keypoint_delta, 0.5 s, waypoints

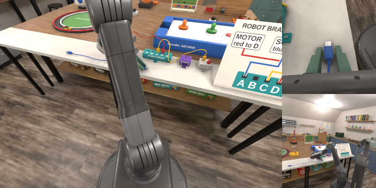R 12 441 603, 71 66 -24, -32 0 -95, 25. Base. Camera 457, 0 75 66, 100 0 0

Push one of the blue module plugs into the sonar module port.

R500500500492500477508500524 B500500500
